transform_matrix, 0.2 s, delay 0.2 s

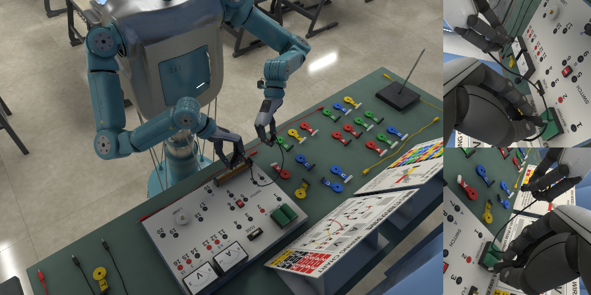R 500 -75 247, 44 -11 -89, 25 97 0, 4, tips 15 36 124, 24 57 126, 6 54 125. L 500 88 248, 43 12 -89, -26 97 0, 5, tips 16 -35 124, 24 -54 125, 7 -56 126. Base. Camera 956 -451 1026, -52 38 -77, 59 81 1
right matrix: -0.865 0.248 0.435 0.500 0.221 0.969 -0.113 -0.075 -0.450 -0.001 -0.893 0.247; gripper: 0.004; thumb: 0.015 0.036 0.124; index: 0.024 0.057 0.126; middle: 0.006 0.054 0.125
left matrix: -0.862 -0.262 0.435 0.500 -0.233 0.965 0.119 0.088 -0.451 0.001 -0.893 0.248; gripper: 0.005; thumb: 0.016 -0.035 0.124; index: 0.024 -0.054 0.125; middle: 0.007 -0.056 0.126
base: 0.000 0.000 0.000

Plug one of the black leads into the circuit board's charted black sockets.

right matrix: -0.865 0.248 0.436 0.499 0.222 0.969 -0.111 -0.076 -0.450 0.000 -0.893 0.247; gripper: 0.000; thumb: 0.016 0.045 0.121; index: 0.023 0.051 0.123; middle: 0.006 0.051 0.123
left matrix: -0.862 -0.262 0.435 0.500 -0.233 0.965 0.120 0.087 -0.451 0.002 -0.893 0.248; gripper: 0.000; thumb: 0.016 -0.045 0.121; index: 0.022 -0.049 0.124; middle: 0.006 -0.051 0.123
base: 0.002 0.093 0.000
